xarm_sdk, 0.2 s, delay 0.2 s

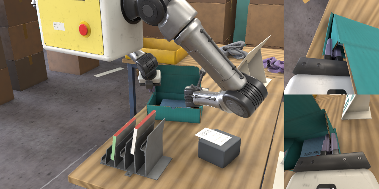R 466 -176 979, 92 30 -26, 30 -95 -4, 2. L 396 28 981, 51 19 -84, 42 -91 4, 2. Base. Camera -737 -721 1535, 75 53 -40, 57 -82 -3
right.set_servo_cartesian([466.4, -175.9, 979.4, -171.0, -74.9, 8.7])
right.set_gripper_position(21)
left.set_servo_cartesian([396.0, 27.8, 981.3, 177.1, -32.6, 26.2])
left.set_gripper_position(22)
base.move(0.0, 0.0, 0.0)

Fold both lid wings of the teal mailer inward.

right.set_servo_cartesian([457.0, -183.3, 957.0, -172.9, -85.0, 13.2])
right.set_gripper_position(28)
left.set_servo_cartesian([385.0, 26.5, 962.9, 179.2, -42.6, 22.3])
left.set_gripper_position(30)
